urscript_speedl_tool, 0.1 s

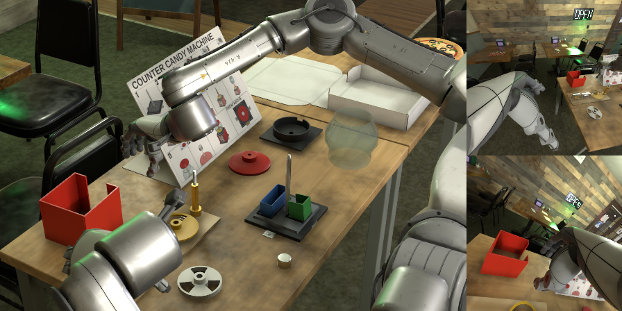R -209 884 1360, -24 96 16, -64 -28 72, 56, tips 13 15 134, 25 86 135, 7 87 136, -12 87 131. L -154 700 798, 22 84 50, 91 0 -40, 104, tips 9 10 133, 25 -112 135, 6 -113 135, -11 -113 131. Base. Camera 1092, 0 54 84, 100 0 0

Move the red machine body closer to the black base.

speedl(in_tool([0.152, 0.092, 0.130, -0.05, 0.05, -0.74]), a=5) # right
rq_move(118) # right
set_thumb([0.000, 0.000, 0.000]) # right
set_index([0.000, 0.000, 0.000]) # right
set_middle([0.000, 0.000, 0.000]) # right
set_ring([0.000, 0.000, 0.000]) # right
speedl(in_tool([0.000, 0.000, 0.000, 0.00, 0.00, 0.00]), a=5) # left
rq_move(0) # left
set_thumb([0.000, 0.000, 0.000]) # left
set_index([0.000, 0.000, 0.000]) # left
set_middle([0.000, 0.000, 0.000]) # left
set_ring([0.000, 0.000, 0.000]) # left
set_base([0.000, 0.000, 0.00])
